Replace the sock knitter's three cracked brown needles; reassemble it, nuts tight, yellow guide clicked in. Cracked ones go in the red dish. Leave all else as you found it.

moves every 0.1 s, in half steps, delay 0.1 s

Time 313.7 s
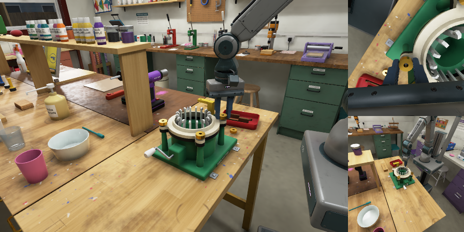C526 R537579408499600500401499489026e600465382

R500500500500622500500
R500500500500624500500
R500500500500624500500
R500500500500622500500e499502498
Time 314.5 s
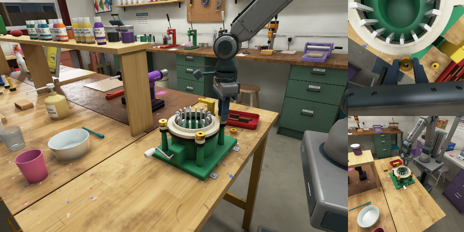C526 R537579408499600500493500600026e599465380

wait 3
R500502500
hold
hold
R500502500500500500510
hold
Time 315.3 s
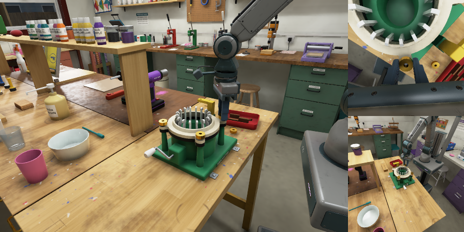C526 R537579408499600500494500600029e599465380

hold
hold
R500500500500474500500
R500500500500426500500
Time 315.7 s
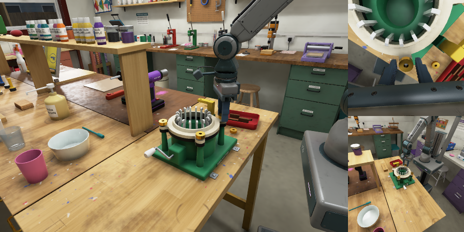C526 R537580408499600500493500600036e599465380

R500500500500388500500
R500498500500374500500
R500500500500372500500
R500500500500372500500
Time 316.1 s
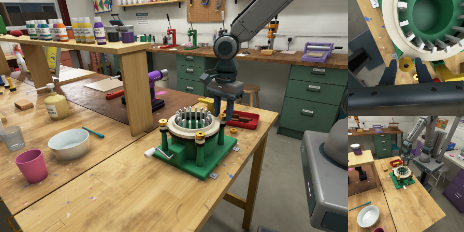C526 R537580408499600500426499568036e600465381

R500500500500372500500
R500500500500372500500
R500500500499372498500
R501500502499372498500
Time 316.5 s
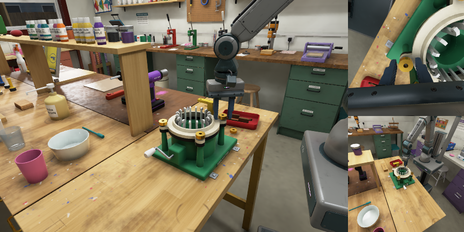C526 R537580408499600500401499485036e600465383

R501500502500372500500
R502500499500372500500
R500500500500372500500
R498500501500372500500
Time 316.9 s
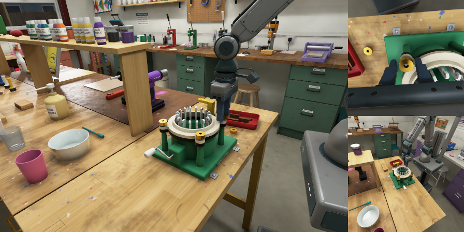C526 R538580408500600501449500414036e601465384

R500500500500374500500
R502500499500374500500
R500500500500372500500
R498500501500372500500
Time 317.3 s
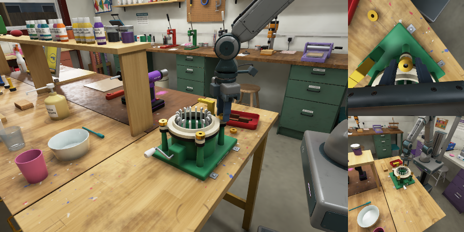C526 R538580408499600501535501406036e602465386

R500500500500372500500
R500500500500372500500
R500500500500372500500
R500500500500372500500
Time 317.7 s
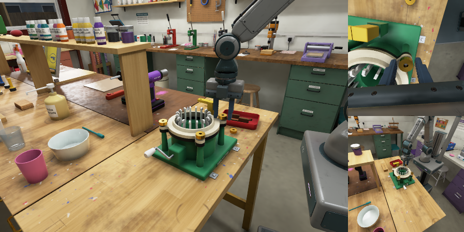C526 R538580408499600501591501458036e602466388

R500500500500372500500
R500500500500372500500
R500498500500390500500
R500498500500420500500
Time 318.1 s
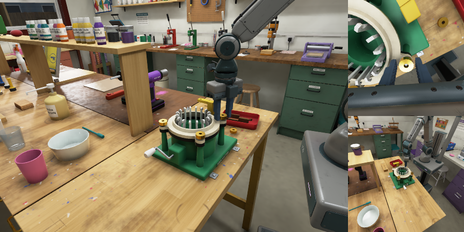C526 R537580408500600500585500553036e603466391

R500500500500454500464
R500500500500480500500
hold
R500500500
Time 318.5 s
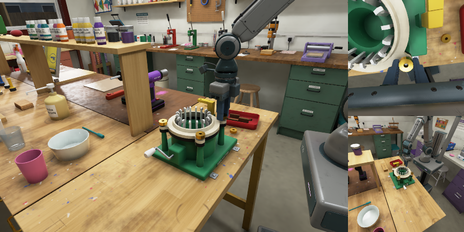C526 R538580408500600501566500575026e604466392

R500500500500528500500
R500500500500574500500
R500500500500610500500
R500500500500624500500
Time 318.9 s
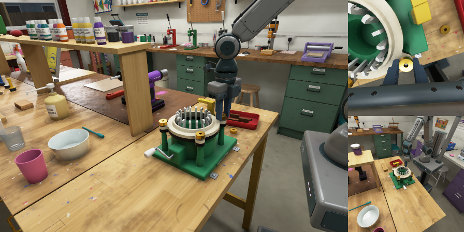C526 R538580408500600500586500551026e603466391

R500500500500626500500
R500500500500626500500
R500500500500626500500
R500500500500626500500
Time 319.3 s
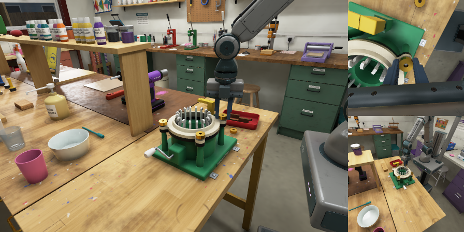C526 R538580408500600500597500477026e603466388

R500500500500626500500
R500500500500626500500
R500500500500626500500
R500500500500626500500
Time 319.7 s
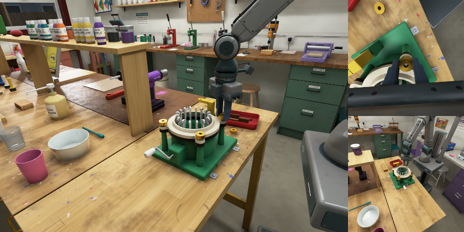C526 R538580408499600500534500406026e602465386

R500500500500626500500
R500500500500626500500
R500500500500626500500
R500500500500626500500
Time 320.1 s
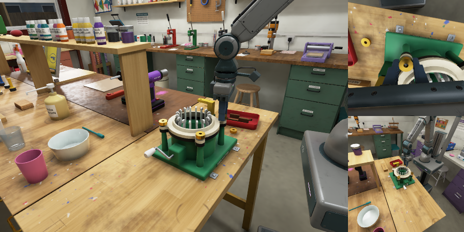C526 R538580408499600500450500414026e601465384

R500500500500626500500
R500500500500626500500
R500500500500626500500
R500500500500626500500
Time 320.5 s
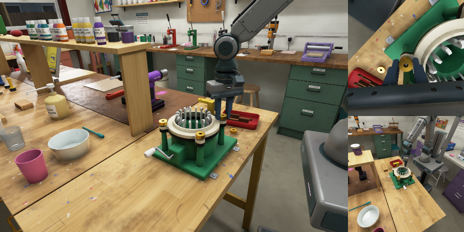C526 R537580408499600500401499483026e600465383

R500500500500626500500
R500500500500626500500e497500499
R500500500500626500500
R500500500500628500500
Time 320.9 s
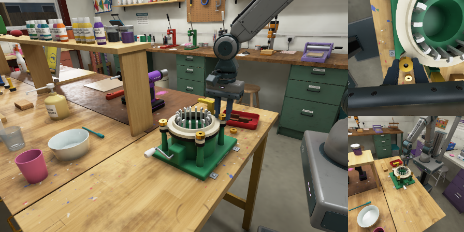C526 R537580408499600500424499565026e600465381

R500500500500614500500
R500500500500588500500
R500500500500556500500
R500500500500530500500
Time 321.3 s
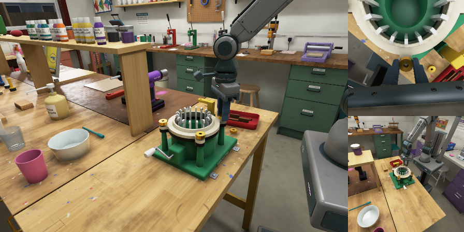C526 R537580408499600500483500599026e599465380

hold
hold
R500500500500504500511
hold
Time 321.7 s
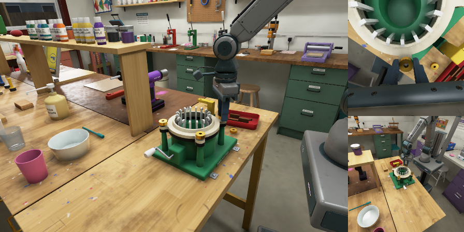C526 R537580408499600500490500599026e599465380

hold
hold
R500496500
R500480500
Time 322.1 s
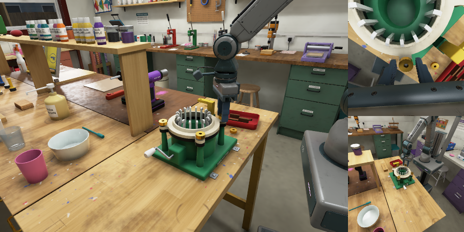C526 R537580408499600500491500600037e599465380

R503462501500496500500
R508456508500474500500
R512464517500444500500
R516488528500412500500
